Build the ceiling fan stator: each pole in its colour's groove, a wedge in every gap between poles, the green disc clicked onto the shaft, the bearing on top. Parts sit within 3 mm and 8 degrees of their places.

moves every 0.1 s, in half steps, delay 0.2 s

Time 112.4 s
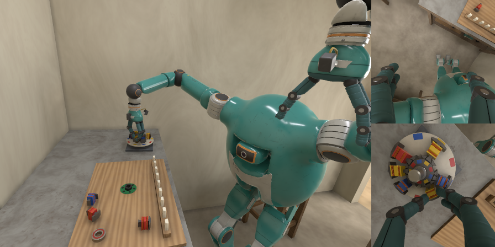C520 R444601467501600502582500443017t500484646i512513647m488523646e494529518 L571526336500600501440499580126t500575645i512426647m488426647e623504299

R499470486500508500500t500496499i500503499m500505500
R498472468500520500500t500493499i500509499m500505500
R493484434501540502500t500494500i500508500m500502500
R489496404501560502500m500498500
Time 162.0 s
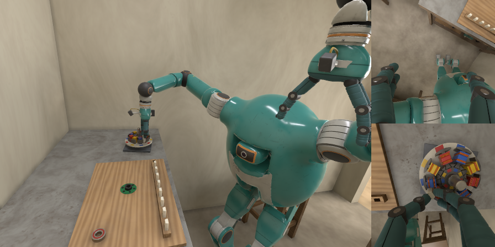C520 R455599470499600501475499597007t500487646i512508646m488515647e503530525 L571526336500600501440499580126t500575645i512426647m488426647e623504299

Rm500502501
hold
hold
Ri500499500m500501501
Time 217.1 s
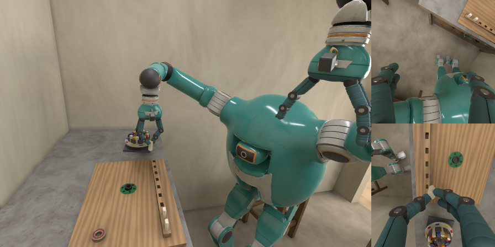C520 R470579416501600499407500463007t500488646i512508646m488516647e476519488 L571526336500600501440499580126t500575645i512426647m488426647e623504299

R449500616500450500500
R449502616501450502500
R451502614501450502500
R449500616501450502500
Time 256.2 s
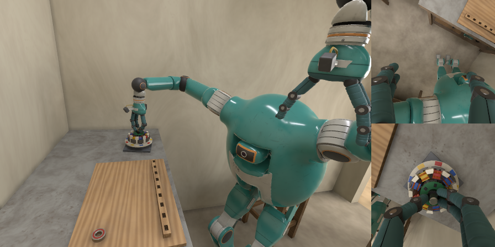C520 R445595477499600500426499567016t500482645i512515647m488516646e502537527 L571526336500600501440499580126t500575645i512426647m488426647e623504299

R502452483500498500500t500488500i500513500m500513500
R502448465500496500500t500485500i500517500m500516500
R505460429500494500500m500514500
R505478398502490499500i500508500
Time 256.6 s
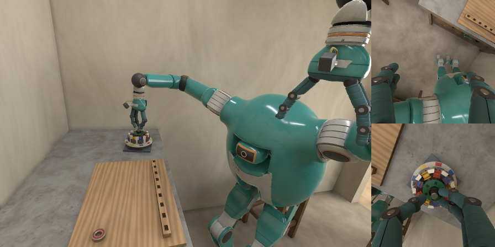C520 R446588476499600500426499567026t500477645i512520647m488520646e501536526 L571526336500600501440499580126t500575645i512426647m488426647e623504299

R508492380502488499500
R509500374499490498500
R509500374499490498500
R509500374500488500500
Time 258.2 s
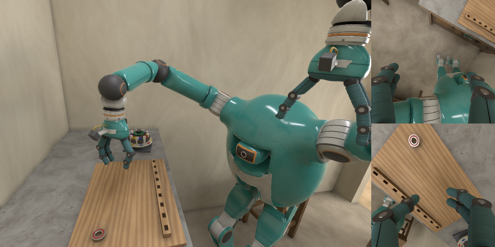C520 R452582373500600500408500539052t500465645i512533647m488534646e473517443 L571526336500600501440499580126t500575645i512426647m488426647e623504299

R504500435498494501500
R500500469
R500498490
hold
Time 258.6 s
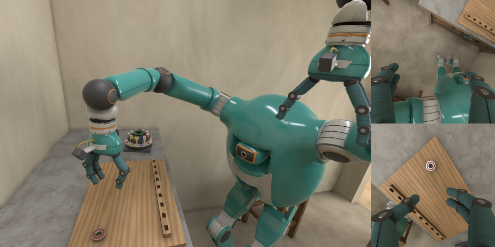C520 R453582352501600501406500534052t500465645i512533647m488534646e478522422 L571526336500600501440499580126t500575645i512426647m488426647e623504299

hold
hold
B503503500
B511509500
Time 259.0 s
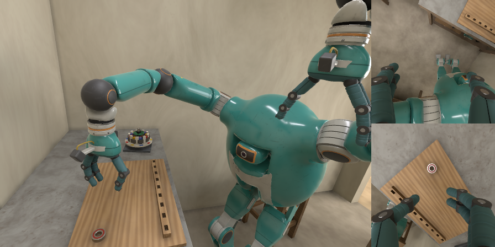C520 R453582351500600500406500533052t500465645i512533647m488534646e479523421 L571526336500600501440499580126t500575645i512426647m488426647e623504299

R497502497 B519516500
B522519500
B518515500
B509507501
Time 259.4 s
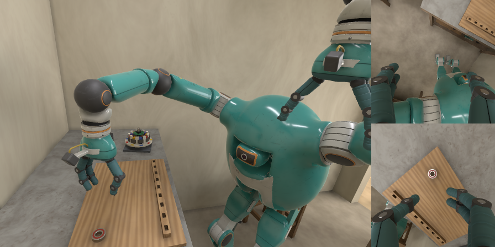C520 R452582344500600500406500534052t500465645i512533647m488534646e478523416 L569526330500600501440500580126t500575645i512426647m488426647e622504293

hold
R502496509
hold
hold
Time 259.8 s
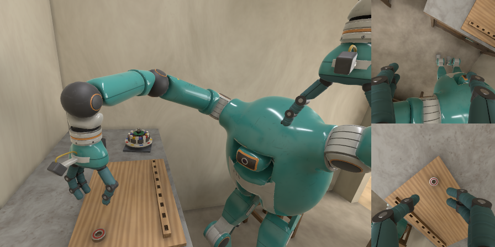C520 R451582339500600500406500533052t500465645i512533647m488534646e476523409 L568526325500600501440499580126t500575645i512426647m488426647e620504287

hold
hold
hold
R500508500500504500500
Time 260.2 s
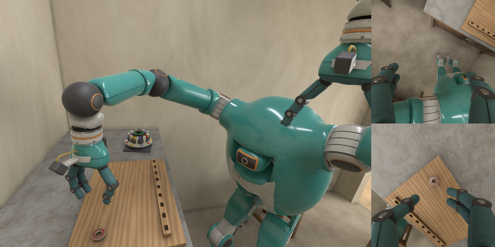C520 R451582339500600500406500533052t500465645i512533647m488534646e476523409 L568526325500600501440499580126t500575645i512426647m488426647e620504287

R497518500500508500500
R497542503500508500500
R497562503500508500500
R498578501
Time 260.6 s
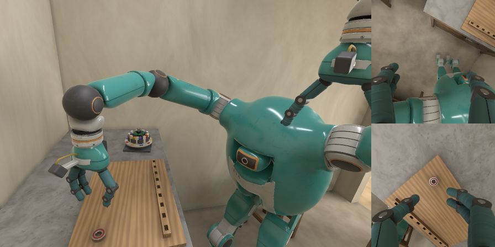C520 R450585339500600500407500537052t500465645i512533647m488534646e476524409 L568526325500600501440499580126t500575645i512426647m488426647e620504287

R500580500
R502568499e495528497
R502546499e499516498
R500522500
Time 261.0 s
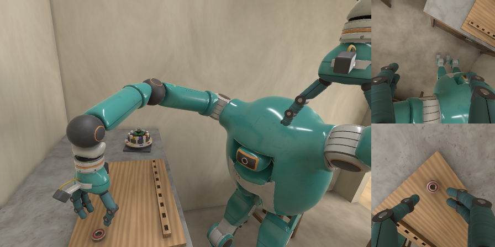C520 R450601340500600500408500539052t500465645i512533647m488534646e473531410 L568526325500600501440499580126t500575645i512426647m488426647e620504287

hold
R500502500
hold
hold
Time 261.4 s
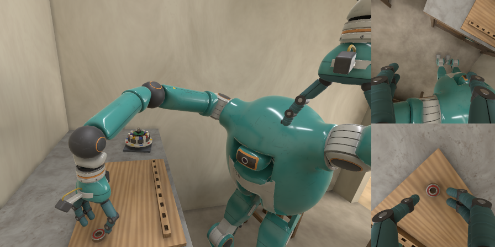C520 R450606340500600500408500539052t500465645i512533647m488534646e473533409 L568526325500600501440499580126t500575645i512426647m488426647e621504287

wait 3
R498500501
hold
R500500503
hold
hold
R499502498t500504500i500496500m500496500
R500508497i500495500m500495500
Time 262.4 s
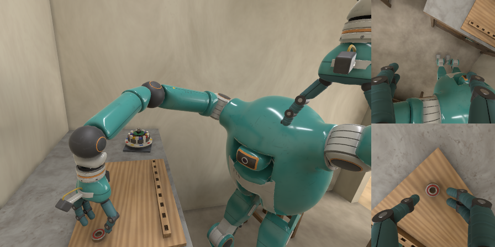C520 R450606340500600500408500539052t500465645i512533647m488534646e473533409 L568526325500600501440499580126t500575645i512426647m488426647e621504287

R500518497t500504500i500495500
R499526496498502501500t500504500i500496500m500495500
R500530497t500502500m500498500
R500532500500500500500t500506499i500495499m500496499
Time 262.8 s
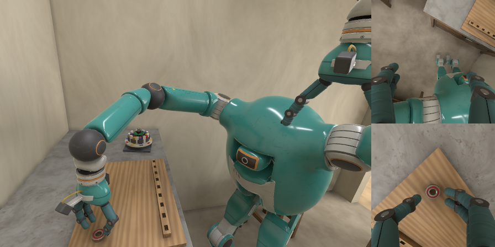C520 R450608340500600500408500539044t500469645i512529647m488530647e473535409 L568526325500600501440499580126t500575645i512426647m488426647e621504287

R500522500t500501500i500499500m500499500
R500510500t500504499i500496499m500496499
R500504500t500499501i500501501m500500501
Ri500501500
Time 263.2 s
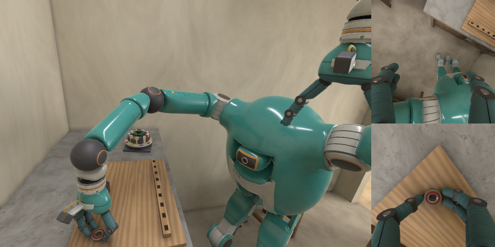C520 R450614339500600500408500540037t500472645i512526646m488527646e473538408 L568526325500600501440499580126t500575645i512426647m488426647e621504287

Rt500499501
Ri500502500m500502500
Rt500504500i500496500m500496500
Rt500505500m500495500
Rt500505500
Rt500505500i500495500m500495500
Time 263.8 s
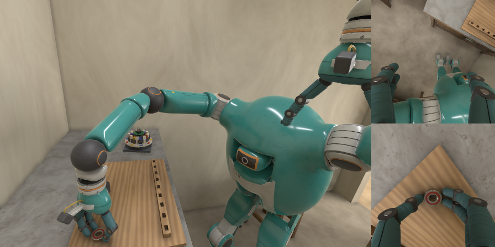C520 R450614339500600500408500540034t500474646i512525646m488525646e473538408 L568526325500600501440499580126t500575645i512426647m488426647e621504287

Rt500501500i500495500m500500501
hold
Rt500502500i500500499m500499500
Rt500506498i500499499m500497499
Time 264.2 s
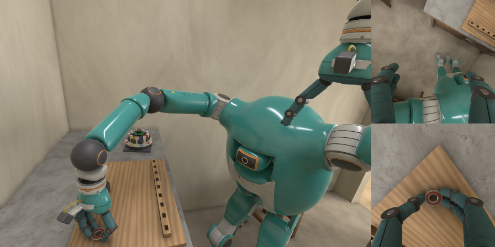C520 R450614339500600500408500540028t500476646i512520647m488522647e473538408 L568526325500600501440499580126t500575645i512426647m488426647e621504287

Rt500510497i500496499m500494498
Rt500511497i500494499m500493498
Rt500509497m500492498
Ri500494498
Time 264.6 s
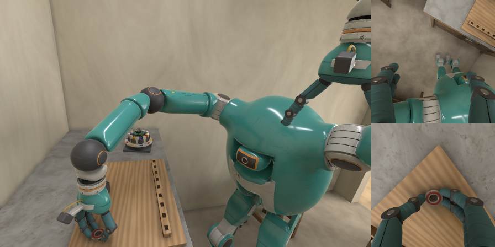C520 R450614339500600500408500540026t500478645i512520646m488522646e473538408 L568526325500600501440499580126t500575645i512426647m488426647e621504287

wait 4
R500492500
R498480501
R499448511
R500420528e492446535
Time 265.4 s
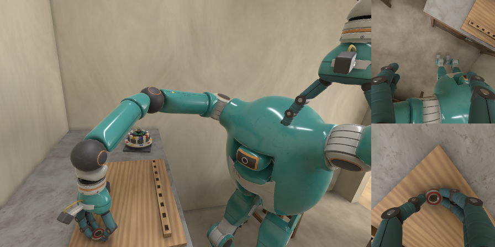C520 R450614340500600500408500540025t500478645i512520646m488522646e473538408 L568526325500600501440499580126t500575645i512426647m488426647e621504287

R498400561e487426570
R497398595e482424599
R495412615
R495438625
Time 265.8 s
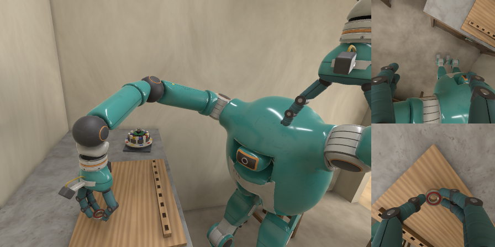C520 R450599346500600500408500540025t500478645i512520646m488522647e471527417 L568526325500600501440499580126t500575645i512426647m488426647e620504287

R495466627
R496488629
R496498629e508496622
R495500627
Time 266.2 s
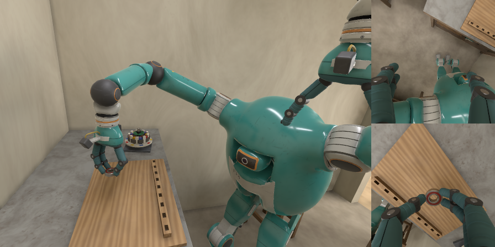C520 R449584372500600499408500540025t500478645i512520646m488522647e468518444 L568526325500600501440499580126t500575645i512426647m488426647e620504287

R495500627
R495500627
R495500627
R495500625
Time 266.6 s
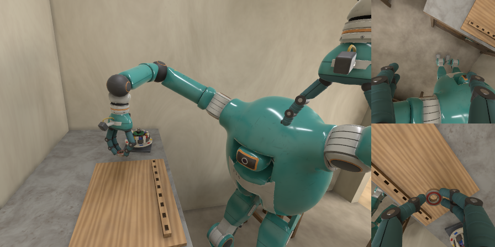C520 R448584400500600499408500540025t500478645i512520646m488522647e471519471 L568526325500600501440499580126t500575645i512426647m488426647e620504287

R495500625
R495500625
R495500627
R497500626
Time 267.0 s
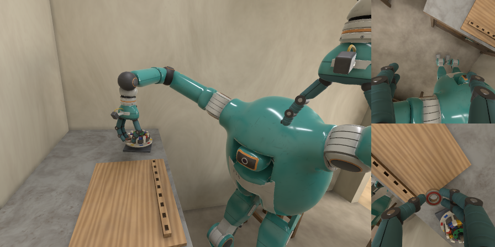C520 R448584428500600499408500540025t500478645i512520646m488522647e481525495 L568526325500600501440499580126t500575645i512426647m488426647e620504287

R495500627e567540567
R494502623e564542556
R495508612e556538544
R496514596e548528533
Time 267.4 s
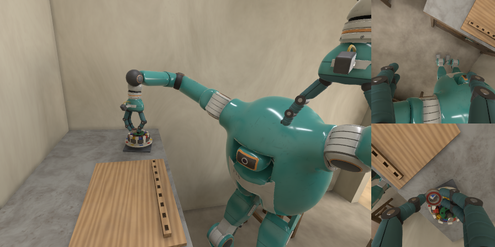C520 R447584456500600499408500540025t500478645i512520646m488522647e495533512 L568526325500600501440499580126t500575645i512426647m488426647e620505287

R498514564
R498510532
R499506511
hold
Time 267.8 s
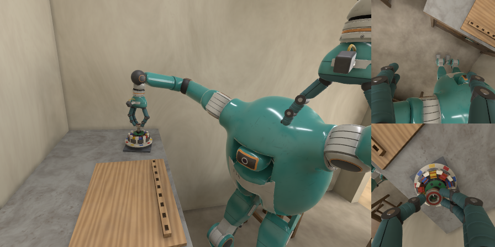C520 R446586476500600499408500540025t500478645i512520646m488522647e506540519 L568526325500600501440499580126t500575645i512426647m488426647e621504287

hold
R499500498
R497500497
R497500497498498501500
R497502497
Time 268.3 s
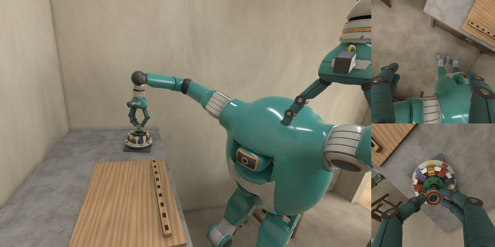C520 R446587478500600500408500540025t500478645i512520646m488522647e506540520 L568526325500600501440499580126t500575645i512426647m488426647e620504287

R499504498
R499508498
R500512500
R500512500
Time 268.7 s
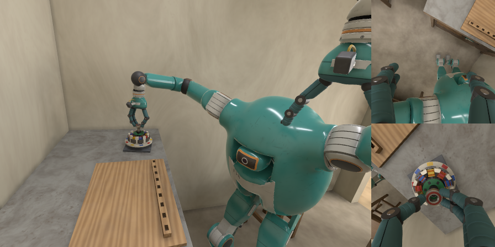C520 R446588477500600499408500539025t500478645i512520646m488522647e506540519 L568526325500600501440499580126t500575645i512426647m488426647e621504287

R500510500
R500506500
hold
R500504500
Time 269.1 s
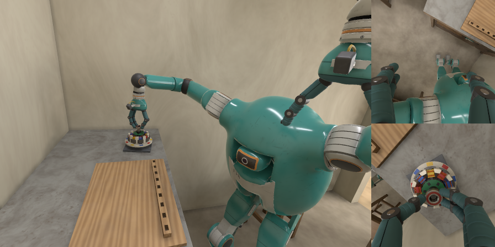C520 R445590477500600499408500539025t500478645i512519646m488522646e506540520 L568526325500600501440499580126t500575645i512426647m488426647e620504287

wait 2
R500506500t500517494i500488496m500485495
R500508500t500528487i500479492m500476491
R500514500t500534481i500474488m500471487
R500522500t500534482
R500528500
R501532502
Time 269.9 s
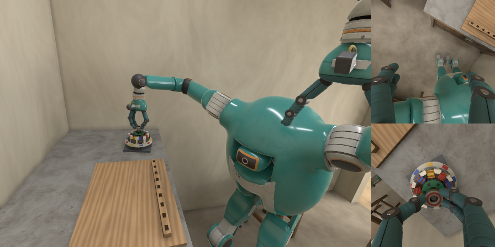C520 R445591477499600499408500539023t500480644i512518645m488521646e506540520 L568526325500600501440499580126t500575645i512426647m488426647e621504287

R501538502i500475490
R501540504t500533482m500472488
R502536506
R502522506
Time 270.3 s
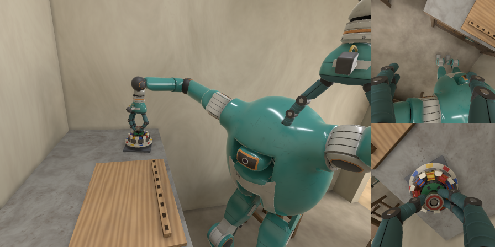C520 R445595476499600499408499539016t500483643i512515644m488519645e506540520 L568526325500600501440499580126t500575645i512426647m488426647e621504287

hold
hold
hold
R501522507
